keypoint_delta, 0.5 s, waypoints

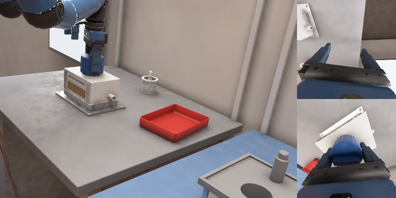R -163 319 1128, 0 100 0, -39 0 92, 83. L -297 272 1389, 0 100 0, -48 0 88, 94. Base. Camera 461, 4 35 93, 99 -12 0

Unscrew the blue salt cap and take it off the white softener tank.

R500499500542501557459501443 L500500500 B500500500
